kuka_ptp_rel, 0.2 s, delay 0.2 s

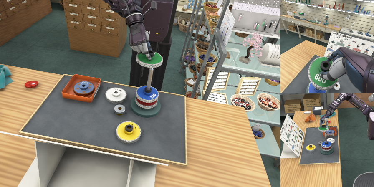R joints 128 31 -114 99 95 -43 83, 545 16 289, 0 51 -86, 100 1 0, 21, tips 13 16 104, 13 61 105, 5 38 53, -8 36 47, -18 35 43. Torso joints 655. Base. Camera 1192 36 661, -75 -4 -66, -14 99 10

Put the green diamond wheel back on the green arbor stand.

PTP_REL {A1 -0.26, A2 -0.09, A3 -0.29, A4 0.71, A5 -1.30, A6 0.36, A7 1.35}
GRIP(5.3)
